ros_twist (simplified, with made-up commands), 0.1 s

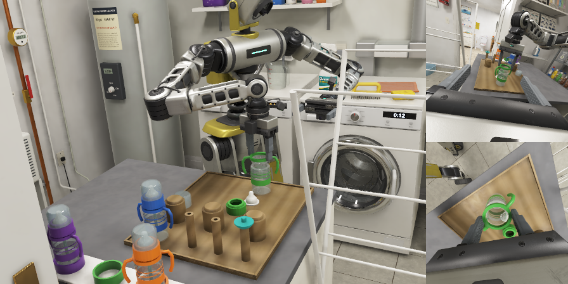R 391 -266 136, 1 0 -100, 99 11 1, 60. L 376 -17 196, 31 -95 -1, -95 -31 0, 110. Base. Camera 1315 -1096 655, -76 54 -36, 60 79 -8

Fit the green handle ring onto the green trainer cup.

right_twist: {linear: {x: -0.001, y: 0.000, z: -0.019}, angular: {x: 0.00, y: 0.00, z: 0.00}}
right_gripper: {position: 0.050}
left_twist: {linear: {x: 0.000, y: 0.000, z: 0.000}, angular: {x: 0.00, y: 0.00, z: 0.00}}
left_gripper: {position: 0.109}
cmd_vel: {linear: {x: 0.000, y: 0.000}, angular: {z: 0.00}}
